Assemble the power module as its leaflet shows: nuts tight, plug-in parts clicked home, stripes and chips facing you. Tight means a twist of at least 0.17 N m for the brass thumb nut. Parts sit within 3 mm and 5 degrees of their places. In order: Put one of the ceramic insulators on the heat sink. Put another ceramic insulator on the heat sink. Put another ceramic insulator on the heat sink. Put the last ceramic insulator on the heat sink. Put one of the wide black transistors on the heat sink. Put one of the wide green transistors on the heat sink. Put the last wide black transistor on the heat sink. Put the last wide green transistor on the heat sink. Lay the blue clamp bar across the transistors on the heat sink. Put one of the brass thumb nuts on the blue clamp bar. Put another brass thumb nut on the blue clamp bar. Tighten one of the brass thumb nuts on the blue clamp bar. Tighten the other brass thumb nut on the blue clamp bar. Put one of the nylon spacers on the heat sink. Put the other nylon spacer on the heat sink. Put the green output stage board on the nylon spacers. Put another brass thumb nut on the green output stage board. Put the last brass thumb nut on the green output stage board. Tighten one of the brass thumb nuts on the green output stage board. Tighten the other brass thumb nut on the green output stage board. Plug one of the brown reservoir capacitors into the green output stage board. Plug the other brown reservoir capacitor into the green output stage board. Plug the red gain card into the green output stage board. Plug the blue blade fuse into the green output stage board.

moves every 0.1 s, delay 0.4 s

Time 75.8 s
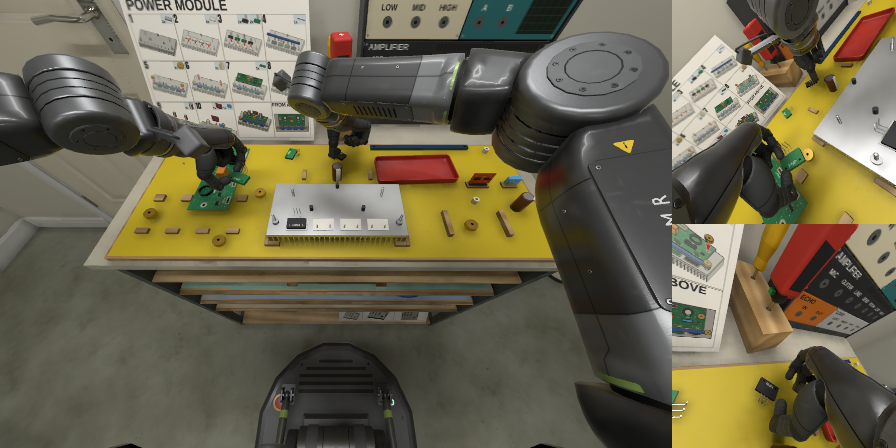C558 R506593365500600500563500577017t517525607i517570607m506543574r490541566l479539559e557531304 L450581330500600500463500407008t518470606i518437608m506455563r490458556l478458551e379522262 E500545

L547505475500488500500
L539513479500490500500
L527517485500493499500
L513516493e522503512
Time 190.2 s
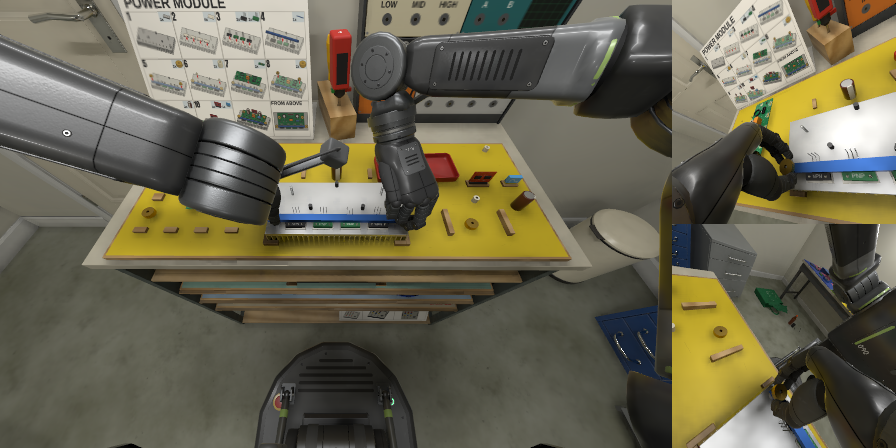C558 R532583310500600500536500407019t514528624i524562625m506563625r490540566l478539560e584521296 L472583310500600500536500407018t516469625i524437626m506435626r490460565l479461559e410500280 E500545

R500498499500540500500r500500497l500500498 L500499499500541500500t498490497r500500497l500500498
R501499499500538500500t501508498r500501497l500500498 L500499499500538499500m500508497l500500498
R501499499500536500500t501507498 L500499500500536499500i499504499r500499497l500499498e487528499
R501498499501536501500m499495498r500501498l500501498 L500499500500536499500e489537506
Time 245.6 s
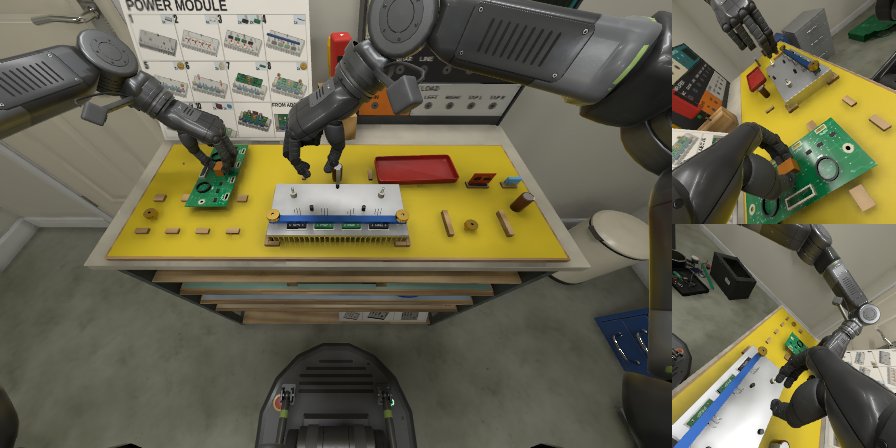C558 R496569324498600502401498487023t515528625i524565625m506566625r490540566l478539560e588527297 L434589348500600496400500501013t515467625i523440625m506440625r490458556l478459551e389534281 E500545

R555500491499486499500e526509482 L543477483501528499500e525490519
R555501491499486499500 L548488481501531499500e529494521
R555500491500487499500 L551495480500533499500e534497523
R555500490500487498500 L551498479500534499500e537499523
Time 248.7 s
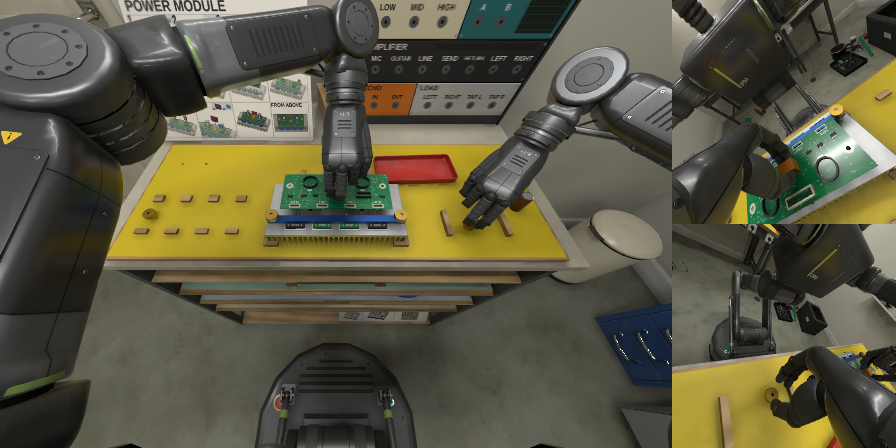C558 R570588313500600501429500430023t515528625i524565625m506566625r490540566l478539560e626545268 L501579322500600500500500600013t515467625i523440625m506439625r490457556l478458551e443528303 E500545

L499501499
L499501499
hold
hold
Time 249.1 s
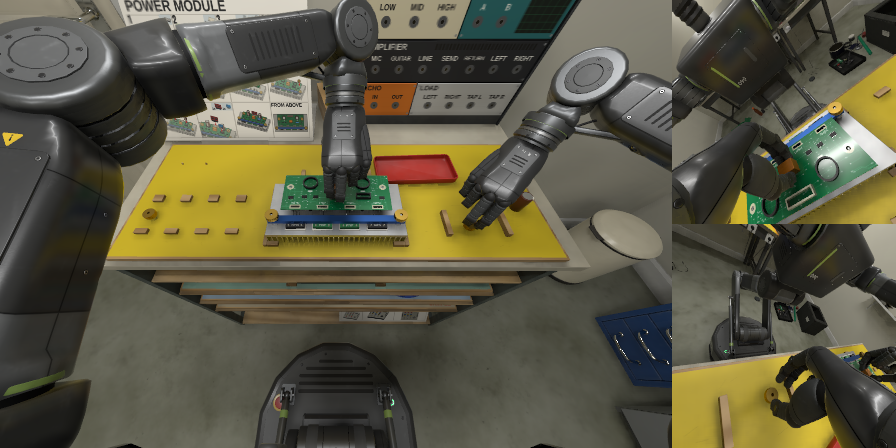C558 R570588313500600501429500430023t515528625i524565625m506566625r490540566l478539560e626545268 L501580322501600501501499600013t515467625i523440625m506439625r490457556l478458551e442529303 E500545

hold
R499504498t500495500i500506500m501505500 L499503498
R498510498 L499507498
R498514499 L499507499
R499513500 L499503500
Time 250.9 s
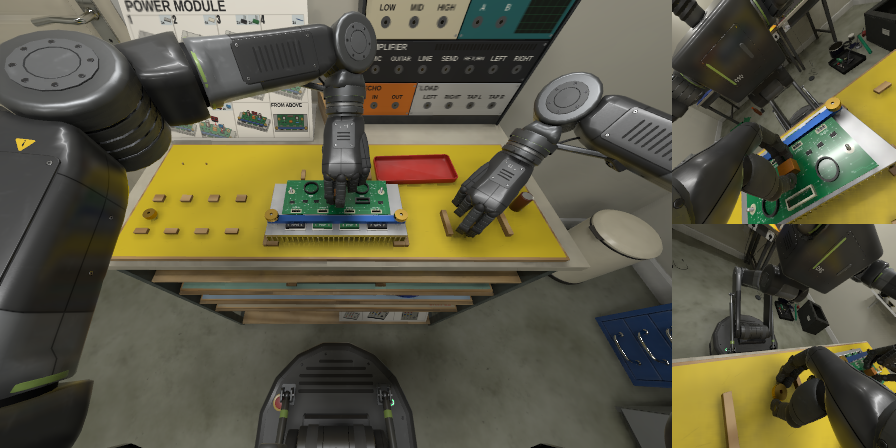C558 R570595313500600501429500430023t515528625i524566625m507566625r490540566l478539560e626547268 L501584322501600501501499600016t515469625i523438626m506438626r490457556l478458551e442531304 E500545

Rt501514495i499494498m499495497r500500497 Lt500503500r500502507l501502506
Rt501515495i499493498m500494497l501500497 Li501499500r500500504l501500504
Ri499492498m500493498r500500497l501500497 Lr500500504l501500502
Rr500500497 Ll500500502
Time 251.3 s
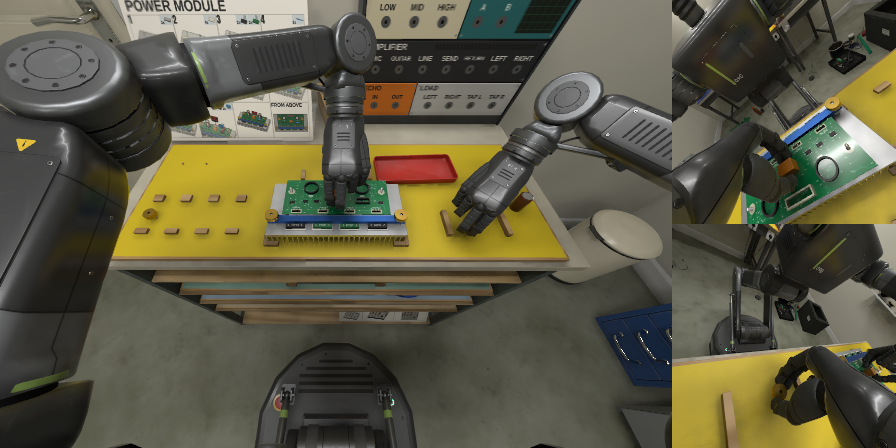C558 R570595313500600501429500430019t515529625i524563626m506563625r490540566l478539560e626547268 L501584322501600501501499600024t515473625i523434626m506434626r490458558l478459552e442531304 E500545

Rt501512497r500500497l500500498 Lr500500502
Rr500500497l500500498 Lr500500502
L499498499l500500501
Rt501514496r500501497l500501498 Lr500501501
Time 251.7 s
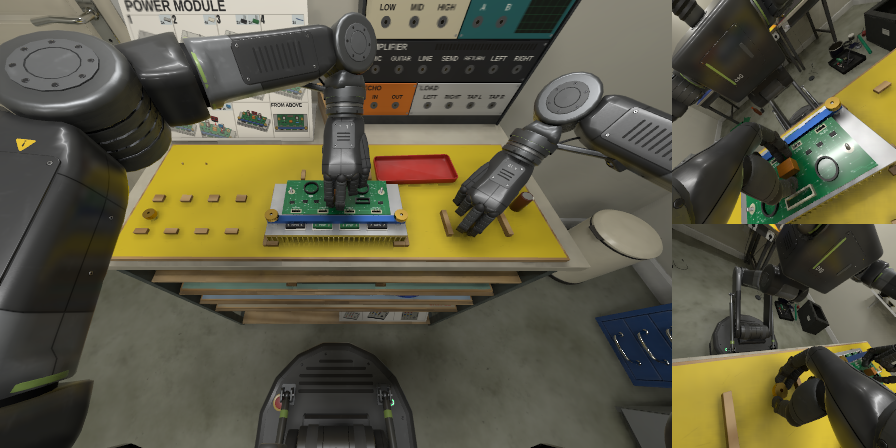C558 R570595313500600501429500430016t515532624i524564625m506563625r490540562l479539556e626547268 L501584322501600501501499600028t515475625i524432626m507432626r490459563l479460557e442531304 E500545

L499495499r500501501
L499490499l501500501
Rr499501499l500501499 L491483499500497500500e494491498
L477479498500492500500e478487496
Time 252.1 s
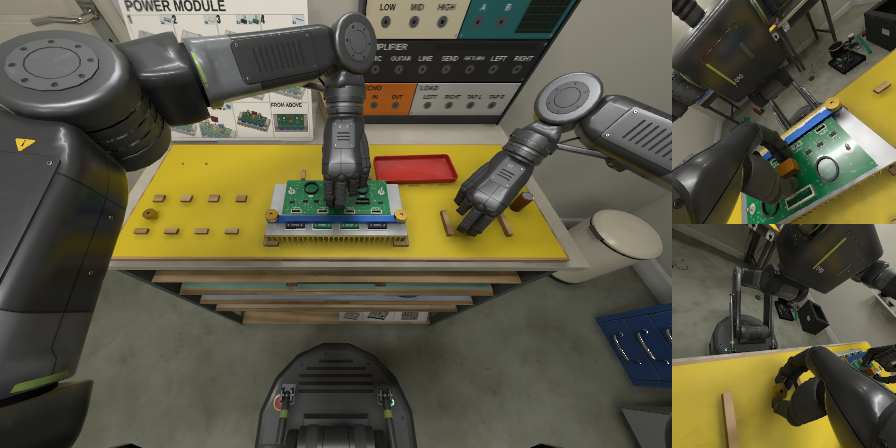C558 R570595313500600501429500430016t515531624i524563625m506562625r491540559l479539554e626547268 L501584322501600501501499600028t515475625i524432626m507432626r490459565l478460558e442531304 E500545

R499496499 L462481498500486500500l500501500e459488492
R499493499i498493498r500502499l500501499 L450488498499481500500e446494488
R499488499 L444494497499479500500e442497484
R499483499 L443498497499479500500e443500480
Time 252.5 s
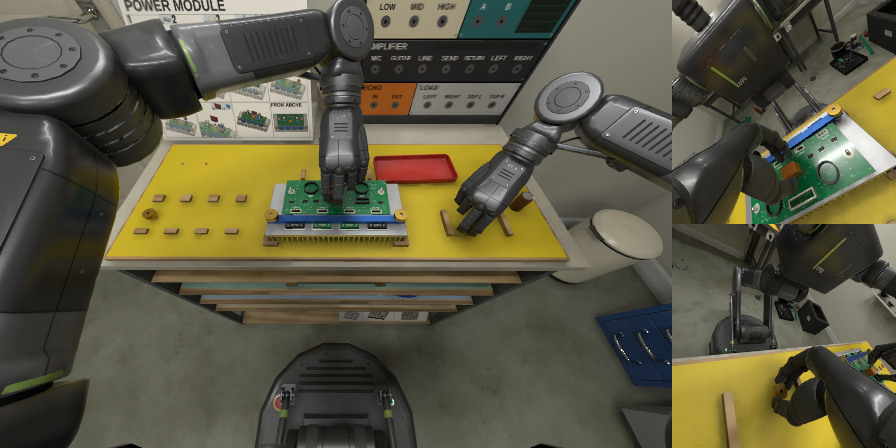C558 R570595312500600501429500430016t515531624i524563625m506562625r490541557l478541552e626547268 L499579322501600501498499600028t515475625i524432626m507432626r490460566l479460559e441529303 E500545

R498473499499499500500 L443498497500478500500e444501475
R495461500 L442499497500478500500e448504473
R487454503500498500500 L443498498500479500500e453504470
R476456506500496500500 L443500498499479500500e458505469
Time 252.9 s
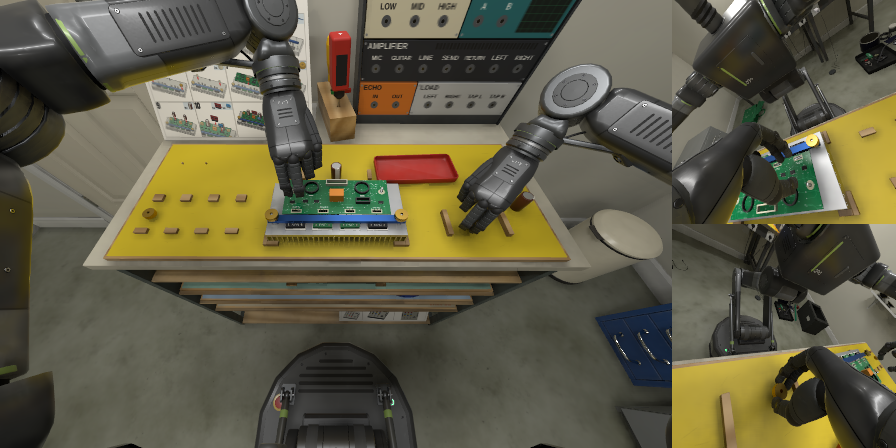C558 R570592312500600501429500430017t515531624i524563625m506562625r490543556l478542551e626546268 L479574321501600501471500596028t515475625i524432626m507432626r490460566l479461559e420525298 E500545

R463467510500494499500 L444500498499479500500
R454481513500493499500 L443499497499479501500
R449490515500492500500e463489535 L443499497500479501500e467507465
R448496515500492500500e459490534 L443499497500478500500
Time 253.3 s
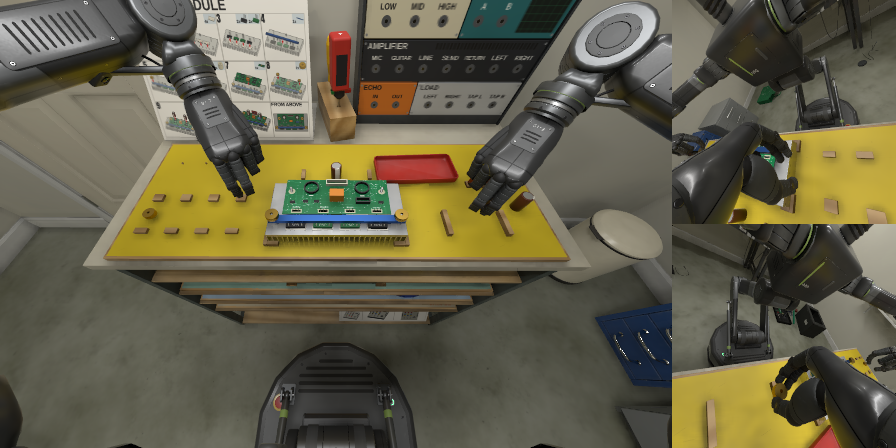C558 R567576314499600500431500428017t515531624i523563625m506562625r490543556l478542551e624542271 L455574321501600501442500582028t515475625i524432626m507432626r490460566l479461559e397526286 E500545

R448500515501491500500e456496533 L444500497500478500500
R449506515500491500500e453500531 L444502498500479501500
R456513513500493501500e460505524 L448511498500481501500
R469521509501495501500e471508516 L457522498500484501500
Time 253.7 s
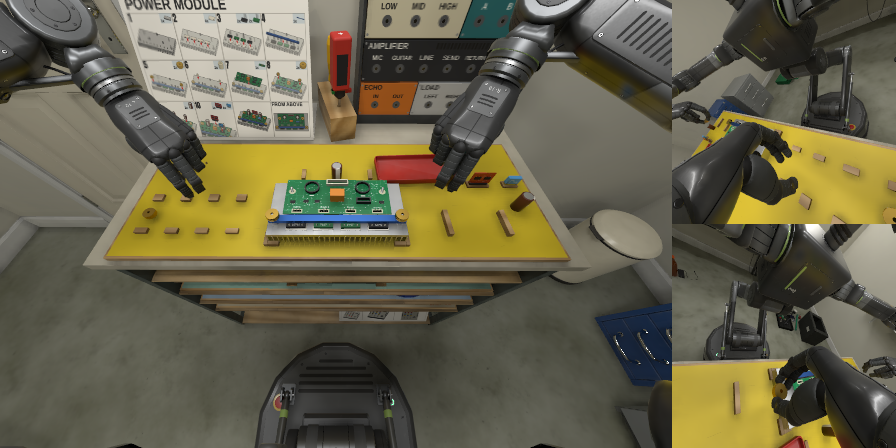C558 R548569319500600500439500421017t515531624i523563625m506562625r490543556l478542551e612536284 L431575320501600500420500560028t515475625i524432626m507432626r490460566l479461559e382529271 E500545

R483523505501497501500 L471529498500488501500
R494518501 L487527499500494501500
R500511499 L498519499
L501507499
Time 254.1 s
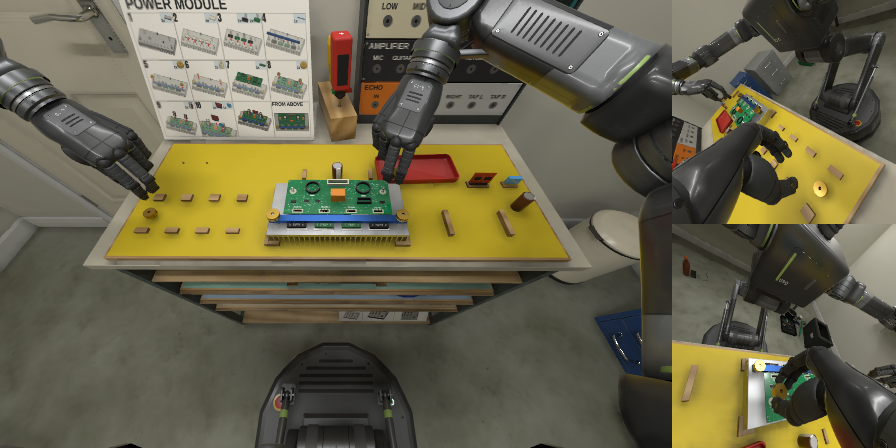C558 R530571325500600500447500415017t515531624i523563625m506562625r490543556l478542551e594535296 L411577320501600500407501537028t515475625i524432626m507432626r490460566l479461559e373534258 E500545

hold
hold
hold
hold
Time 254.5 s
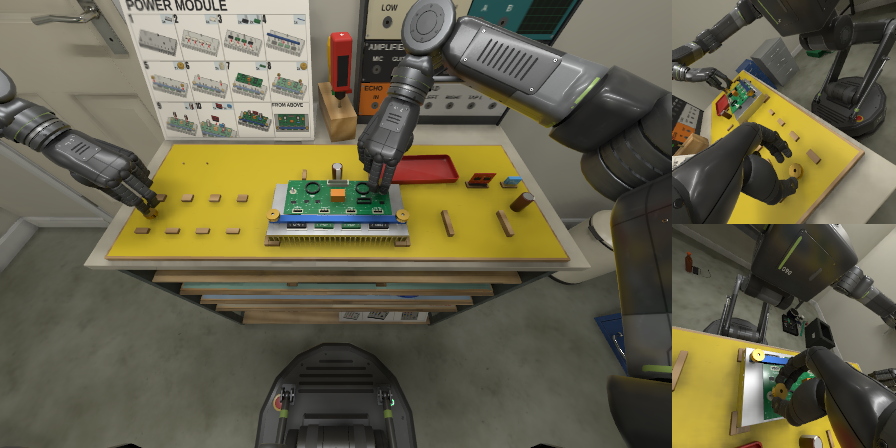C558 R525580327500600500450500414017t515531624i523563625m506562625r490543556l478542551e590540299 L403589319500600499403500526028t515475625i524432626m507432626r490460566l479461559e371538254 E500545

hold
R502500500 L503498500
R503500500 L504498500
hold
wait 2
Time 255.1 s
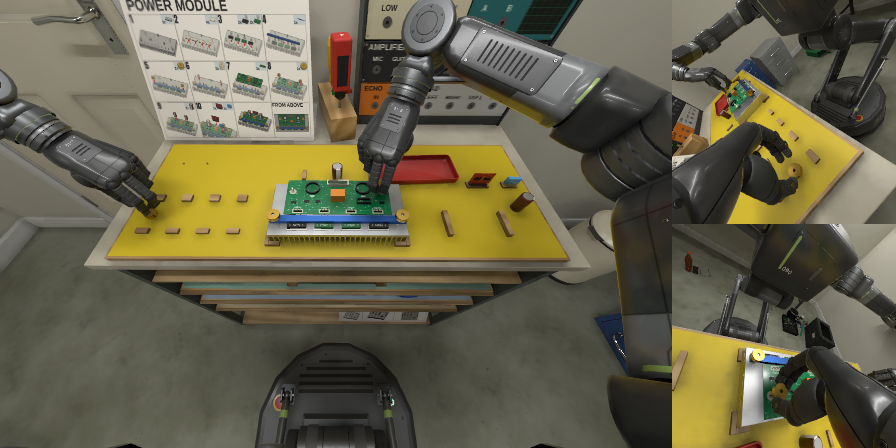C558 R525580327500600500450500414017t515531624i523563625m506562625r490543556l478542551e590540299 L402589319500600500403500526028t515475625i524432626m507432626r490460566l479461559e370538254 E500545

R501498499
R502498499500500501500
R502499500
R501501499
R501501499
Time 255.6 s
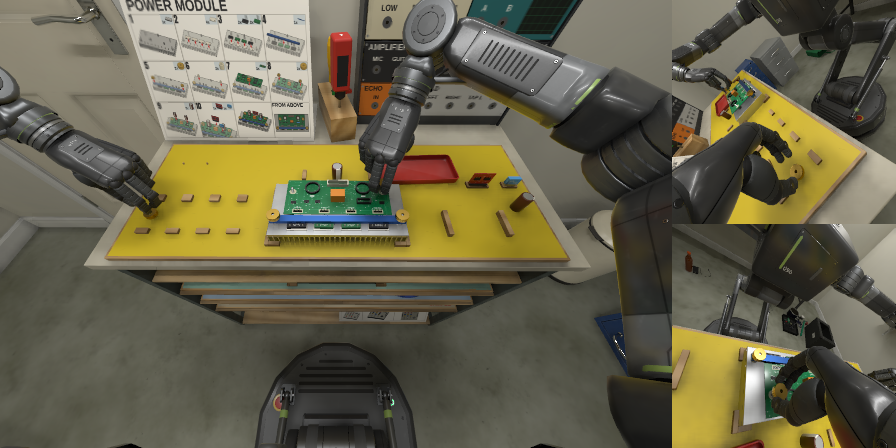C558 R525580327500600500450500414017t515531624i523563625m506562625r490543556l478542551e590540299 L403589320500600500403500526028t515475625i524432626m507432626r490460566l479461559e371538254 E500545

R501501499
R501502499
R501502499
hold
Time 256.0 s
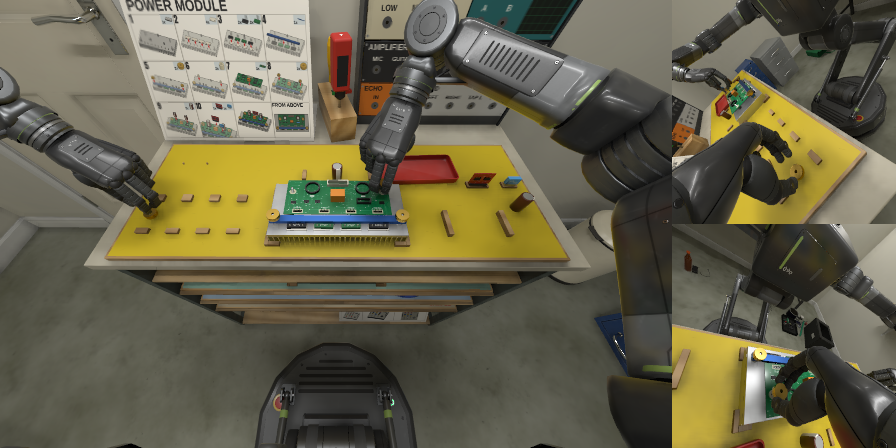C558 R525581327499600500450500414017t515531624i523563625m506562625r490543556l478542551e591540299 L403589320500600500403500526028t515475625i524432626m507432626r490460566l479461559e371538254 E500545

hold
hold
R501501499 L501504499t500503500i500497500m500497500
R501504499 L500510498
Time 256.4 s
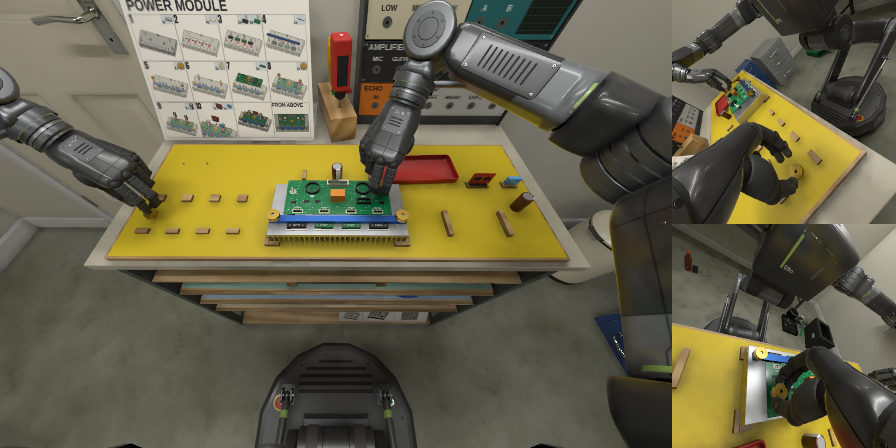C558 R525582327499600500450500414017t515531624i523563625m506562625r490543556l478542551e591541299 L403589320500600500403500526028t515475625i524432626m507432626r490460566l479461559e371538254 E500545

R501504499 L500513498
R501502499t500513496i499492497 L501513499
L501509499
L501504499
R501499499 L501501499
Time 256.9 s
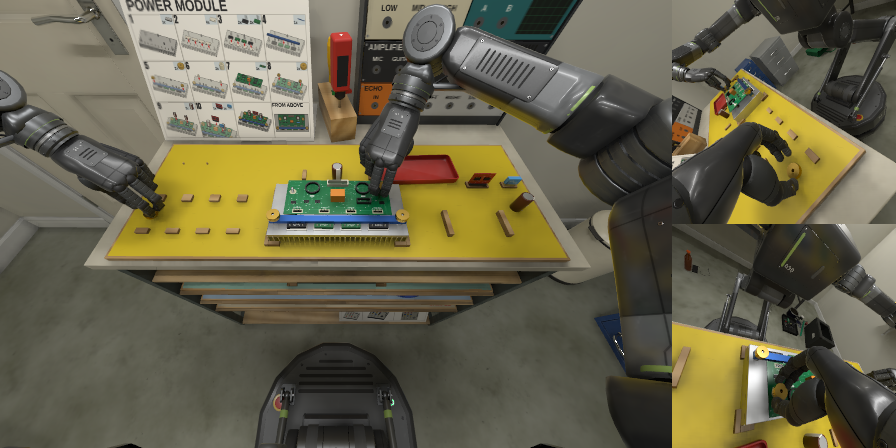C558 R525583327499600500450499414017t515531624i523563625m506562625r490543556l478542551e591541299 L403592319500600500403500526033t515477625i524429626m507430626r490460566l479461559e370539254 E500545

hold
hold
hold
Lt500492500i500506500m500506500
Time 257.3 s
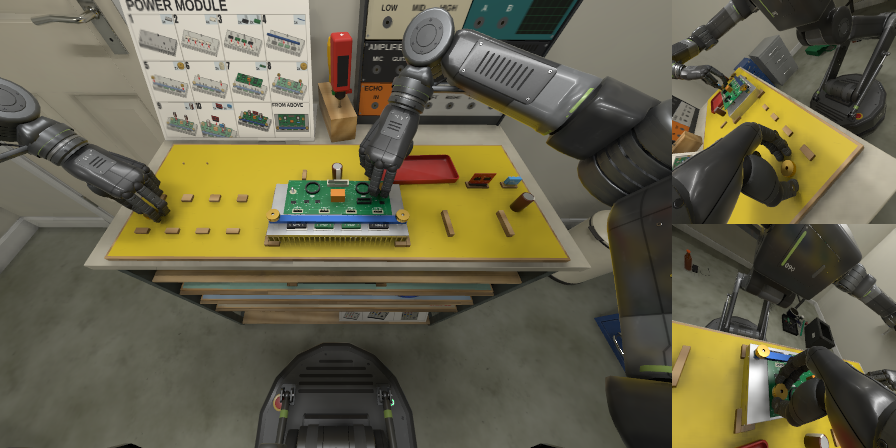C558 R525583327499600500450500414016t515531624i524562625m506562625r490543556l478542551e591542299 L403595319500600500403500526034t515478625i524429626m507429626r490460566l479461559e370540254 E500545

hold
Lt500493499i500507499m500506499
Lt500499499i500507499m500506499
Li500506500m500506500
Lt500498500i499500500m500501500
Lt501490498i499500499m500501499r500500498l500499499
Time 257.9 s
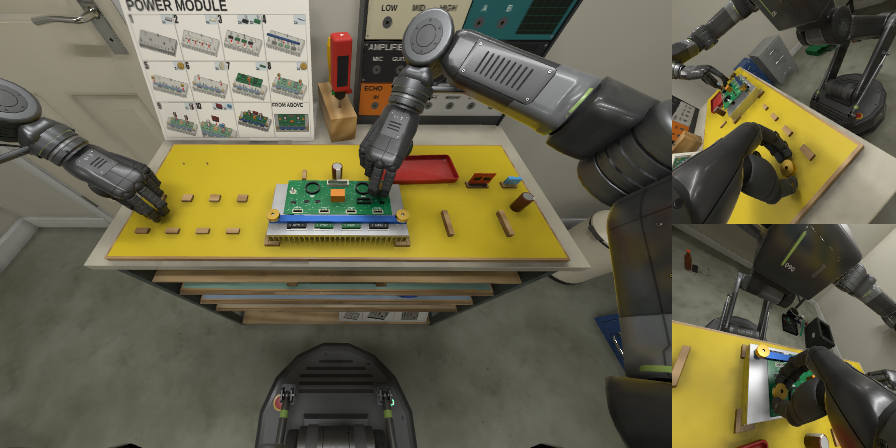C558 R525583327499600500450500414016t515531624i524563625m506562625r490543556l478542551e591542299 L403596320500600500403500526027t515474625i524432626m507432626r490460566l479461559e370540254 E500545

Lt502484496i499502499m499502498r500500497l501500497
L501496499t502484495i499505498m499505497r500500497l501499497
L501492499t501486496i499508498m499508497r500500497
L501487499t501488497r500500497l501500498
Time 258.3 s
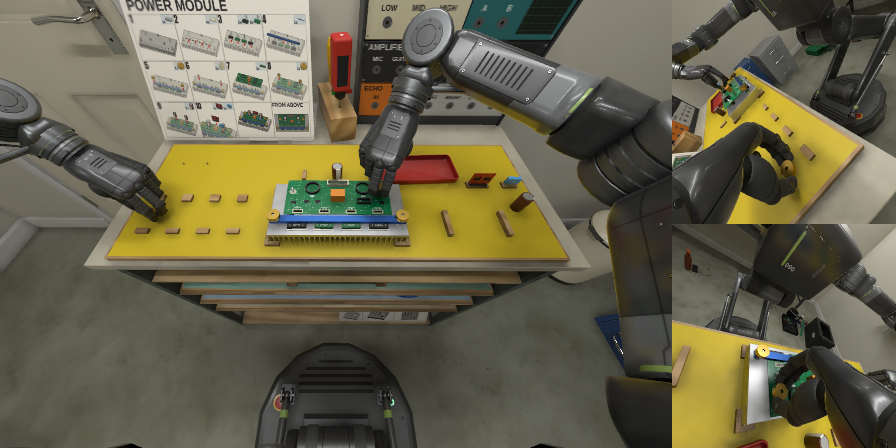C558 R525583327499600500450500414016t515531624i524563625m506562625r490543556l478542551e591542299 L403596320500600500403500526020t515473625i524439626m507438626r490460566l479461559e370540254 E500545

L501482499t500490497i499507498m500507497r500500497l500500498
L504473499500498500500t500492498i499505499m500505498r500500497l500500498
L508460500500496500500t500491498r500500497l500500498e501488500
L519455501500491500500l500499498e502487499
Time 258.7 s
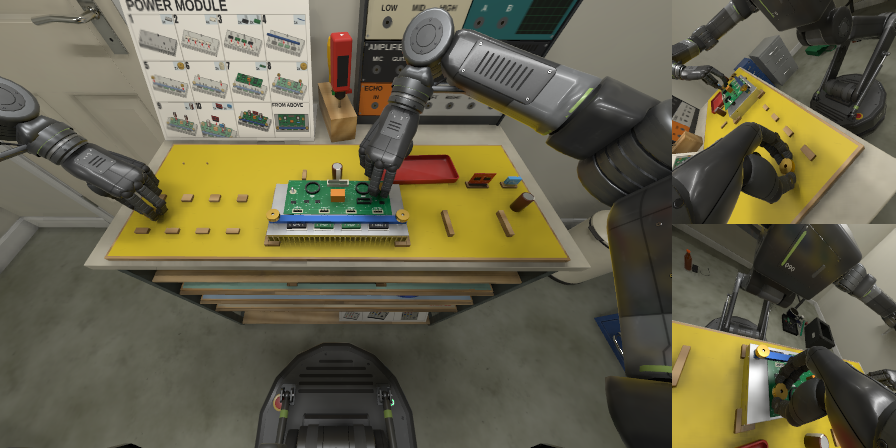C558 R525583327499600500450500414016t515531624i524563625m506562625r490543556l478542551e591542299 L403594320500600500403500526017t515468624i524437625m506436625r490460563l479460556e370540254 E500545

L533459502500485500500r500499498l500499498e502488498
L544472502500479500500e501490497
L551484504500475500500
L555493504500473500500t501488496m500505498r499499499l500499499
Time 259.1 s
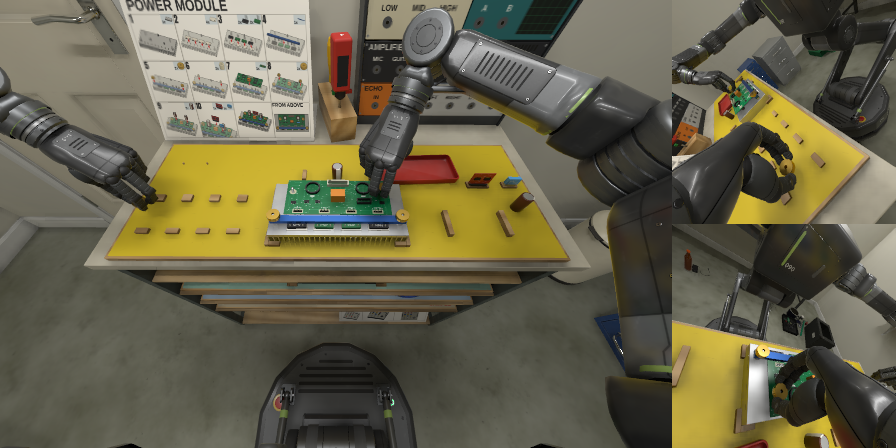C558 R525584327499600500450500414016t515531624i524563625m506562625r490543556l478542551e591542299 L404584320500600500403500523018t515470624i523438625m506437625r490460559l479460554e371538254 E500545

L557497504500473500500t501487496i499505498m500506498
L557498504501472499500t501486496i499506498e507488509
Rt502513496i498493498m500494497 L557498505501472499500m500507497r500499499e509482511
L557499505501472499500e514478517
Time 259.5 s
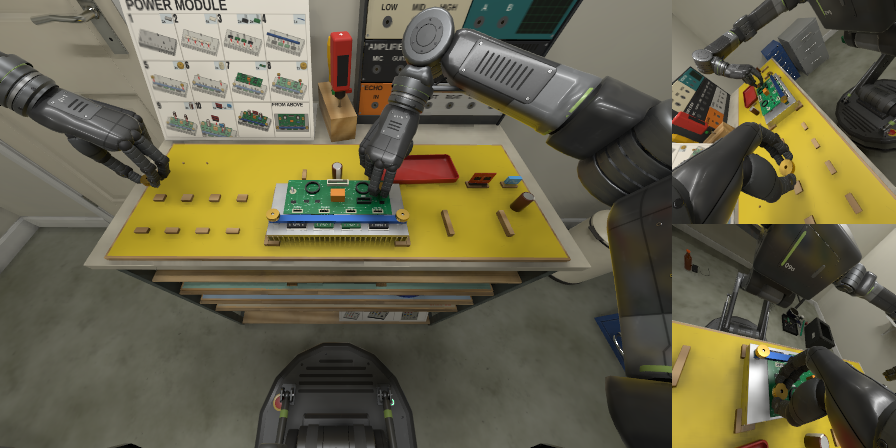C558 R525583327499600500450499414016t515531624i524562625m506562625r490543556l478542551e591542299 L421571321499600500400499496018t514470624i523438625m506437625r491459558l479459552e371533252 E500545

L558499504501472500500r500498499e521471523
L558500504501472500500e529465527
L557502505501473499500e539459529
L550509504501476499500
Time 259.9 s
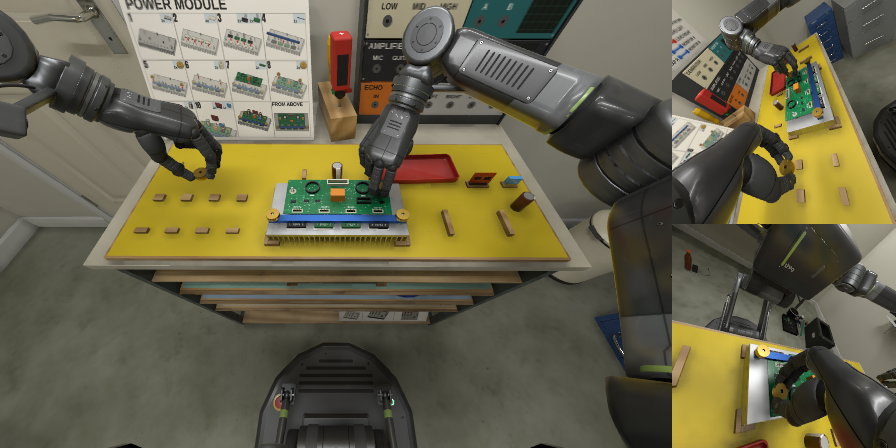C558 R525583327499600500450500414016t515531624i524563625m506562625r490543556l478542551e591542299 L444571323500600499410499457017t514469624i523438625m506436625r490458557l478458551e373528256 E500545

L540516503501480500500
L527519502501487500500
L513517500
L503511499500498500500t501489497i500505498m500506498
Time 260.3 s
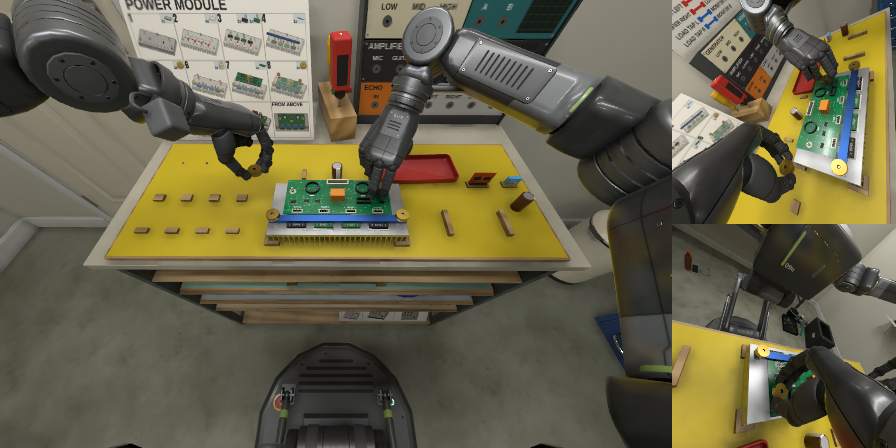C558 R525583327499600500450500414017t515531624i523563625m506562625r490543556l478542551e591542299 L468571326500600499434499425017t514469624i523438625m506437625r490457556l478458551e385513266 E500545

Lt501491498i500504499m500505499
hold
Lm500505498
L500499499
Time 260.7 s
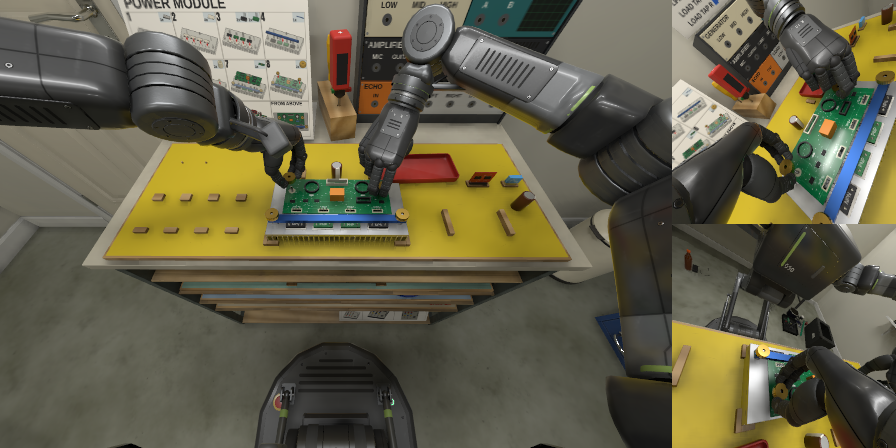C558 R525583327499600500450499414017t515531624i523563625m506562625r490543556l478542551e590541298 L479577327500600500449500414017t514469624i523438625m506437625r490457556l478458551e397507275 E500545

L500499499502500500500
L499500498503500500500
L499500498503500499500
L500501498
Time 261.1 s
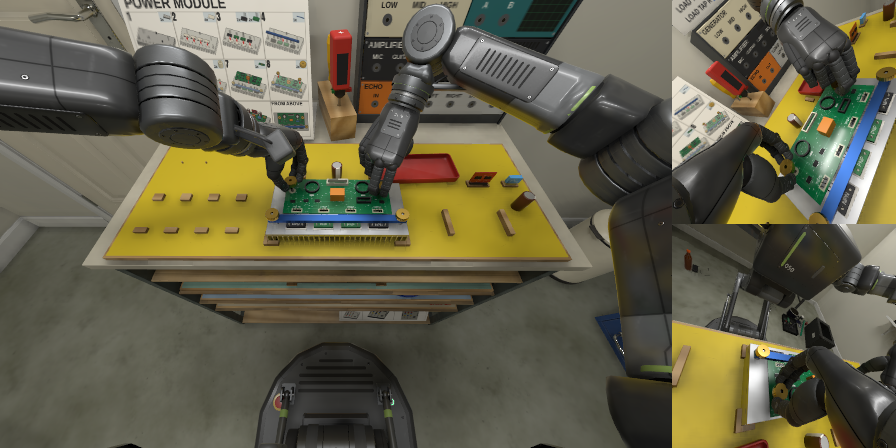C558 R525583327499600500450500414017t515531624i523563625m506562625r490543556l478542551e591541298 L479579326500600500450500413018t514469624i524438625m506436626r490457556l478458551e397507276 E500545

L501501499501500500500
L501501499
L501501499
L500502499
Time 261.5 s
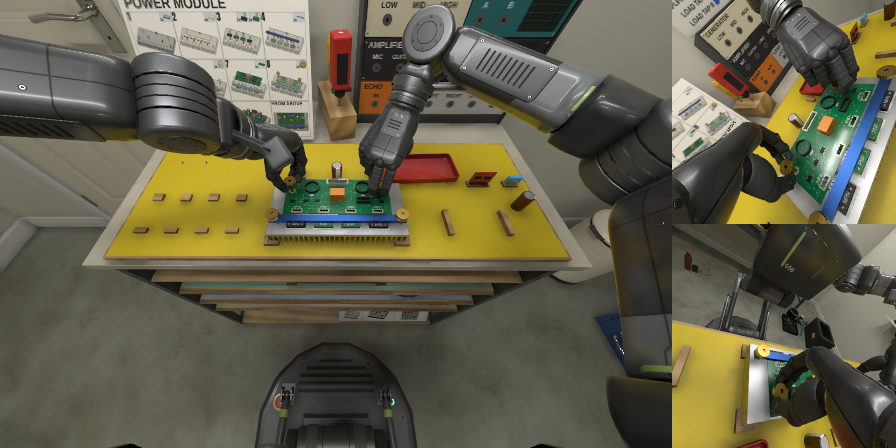C558 R525583327499600500450500414017t515531624i523563625m506562625r490543556l478542551e591541298 L479580326501600503450503413018t514469624i524438625m507436625r490457556l478458551e396508275 E500545

hold
hold
hold
hold
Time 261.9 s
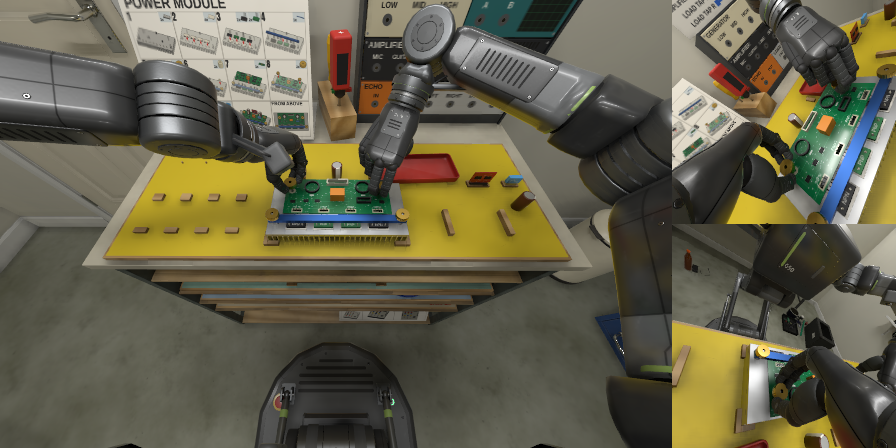C558 R525583327499600500450499414017t515531624i523563625m506562625r490543556l478542551e591542298 L479581326501600503450503413018t514469624i524438625m507436625r490457556l478458551e396508275 E500545

hold
L500499498
hold
hold
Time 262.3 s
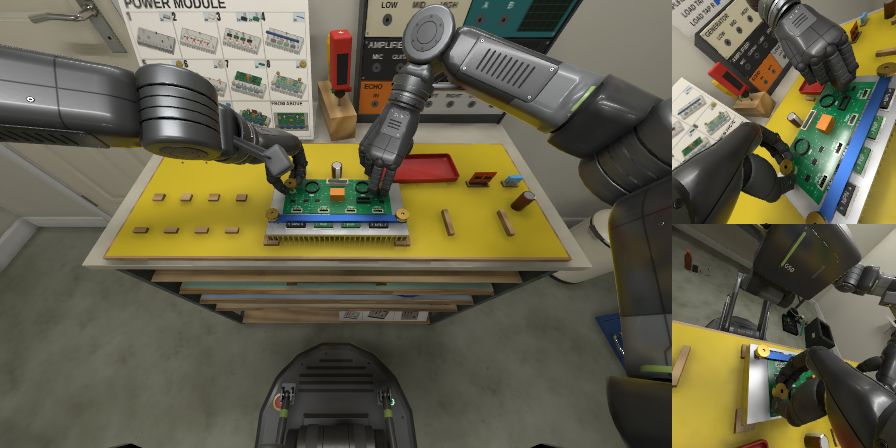C558 R525583327499600500450500414017t515531624i523563625m506562625r490543556l478542551e591541298 L479581326501600503450503413018t514469624i524438625m507436625r490457556l478458551e396508275 E500545

L500499499
Rt500513497i499492498
L500500499
L500502499
L500504499e502499502
L500504499
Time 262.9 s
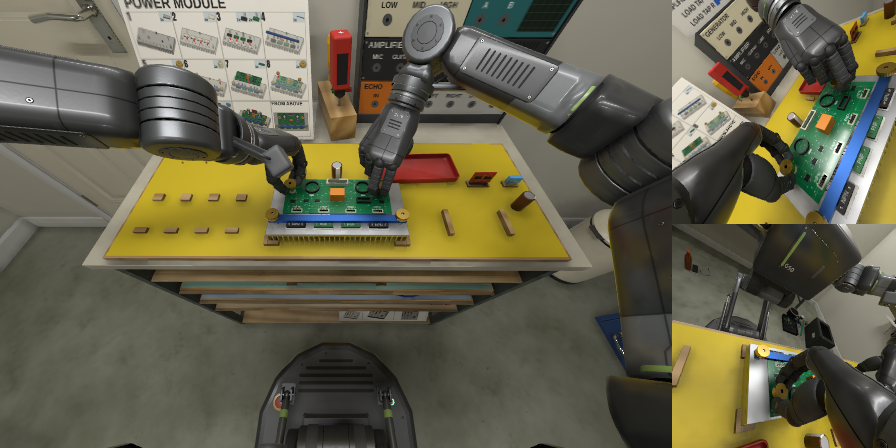C558 R525583327499600500450499414017t515531624i523563625m506562625r490543556l478542551e591541298 L479581326501600504450503413017t514469624i524438625m507436625r490457556l478458551e396508275 E500545

L500502499
hold
Lt502490497i499506498m499507497
Lt502489497i499507498
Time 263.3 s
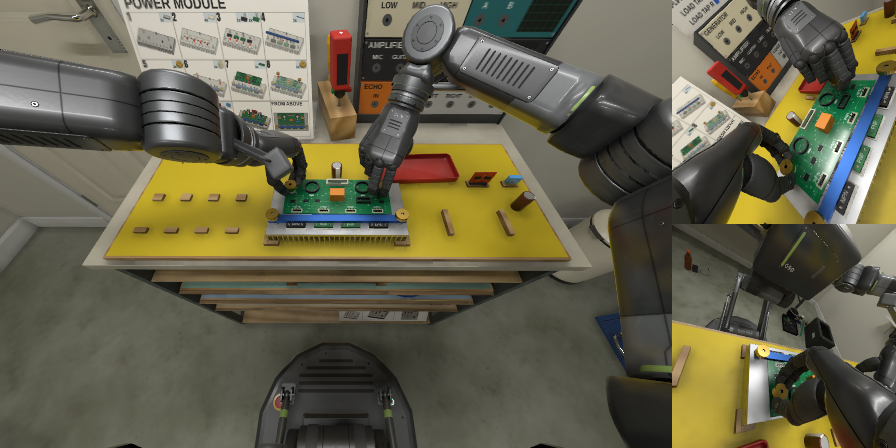C558 R525583327499600500450499414017t514531625i523563625m506562625r490543556l478542551e591542299 L479583326501600503450503413017t514469624i524438625m507436625r490457556l478458551e396509276 E500545

Lt502487496m499508497
Lt501488496
L500499499499501500500t501489497
R500499499500504499500t502512496i499493498m501495498 L500499499499504500500m500507497
R500499499500515499500t502511496e511497495 L500500499498515501500t501490497
R501499498500527499500 L500500499498527501500m500507498
R501499498500532500500t502511497 L500499499499533500500t500490497i498506498m500506498e484529503
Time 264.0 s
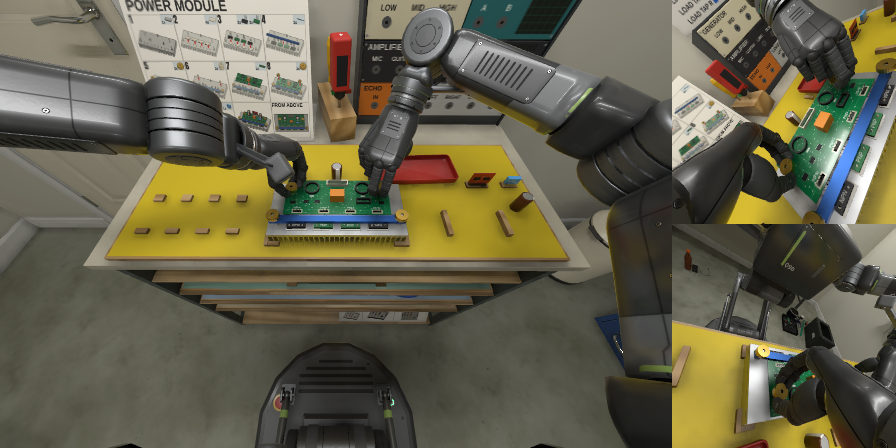C558 R525583327499600500450500414017t514531625i523563625m506562625r490543556l478542551e590542299 L479584327501600503450503413017t515468624i524437625m506436625r490457556l478458551e397509276 E500545

R501499498500535500500 L500499499500535500500e482543508
R501499499500537500500e517499490 L499499499500537500500e486552512
R501499499500538500500e527493480 L499499499500538500500e494552515
R501499498501544501500 L499499499500543500500e506548520
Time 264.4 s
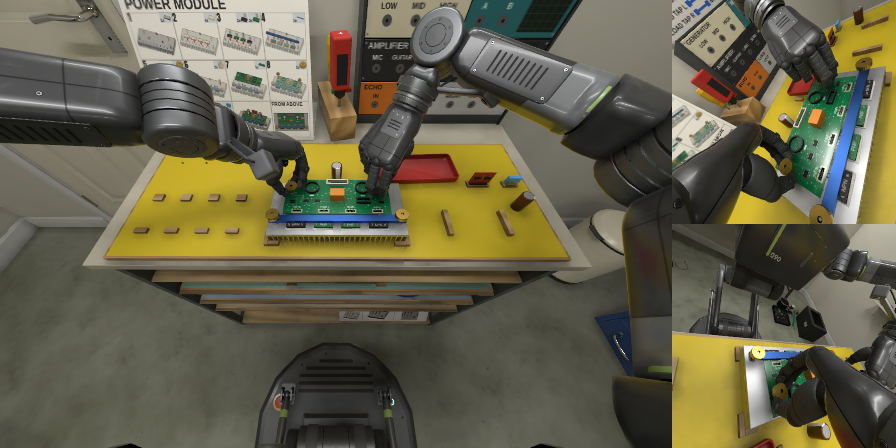C558 R525583327500600500438500422017t514531624i523563625m507563625r490543556l478542551e595541296 L479583326500600501438501422017t516469624i524437625m506437625r490457556l478458551e395511276 E500545

R502499498501550501500 L499500499500549500500t500492498i500506498m500505498
R501499498500548501500e520480477 L500499499500549500500t500491498m500506498
R501499498500543500500t504510498m499494498 L500499499500544500500
R501499498500541500500e505475487 L499499499500541500500i499505499
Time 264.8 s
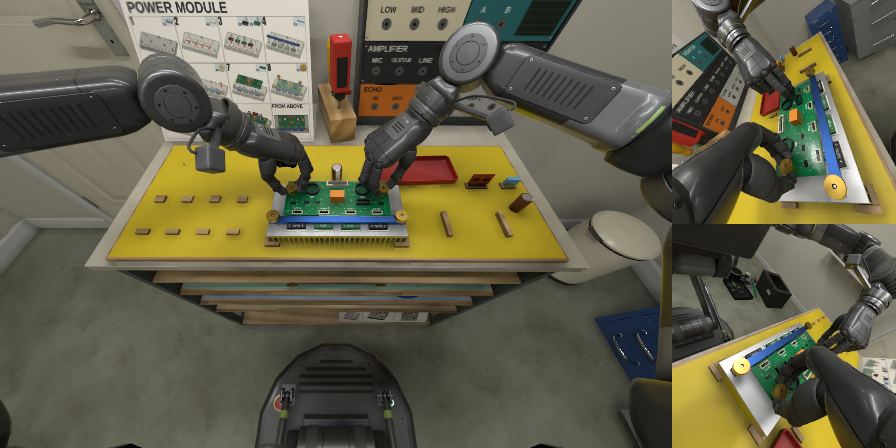C558 R525584327501600500405501468017t514531624i523563625m507563625r490543556l478542551e606540289 L479584327500600500405500469017t515469624i523437625m506436625r490457556l478458551e389531280 E500545

R500499498501540500500 L499499499500539500500t500493498i499503499m500504498
R500499497501539500500 L500499499500539501500e533501519
R500499497500540500500e491491506 L500499499500540501500e536495518
R500499498500544500500 L500499499500543501500m500504499
